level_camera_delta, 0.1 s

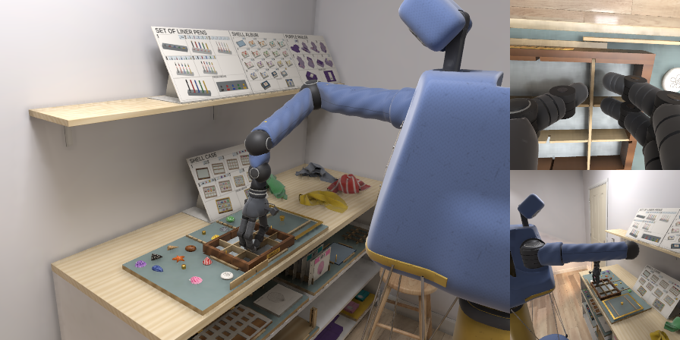R 17 685 1299, -5 100 -7, -62 -8 -78, 14, tips 0 -19 177, 15 17 178, -15 18 178. Base. Camera 772, 1 30 95, 100 -3 0

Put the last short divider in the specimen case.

R491487471501466499500t500500500i500500500 B500500500
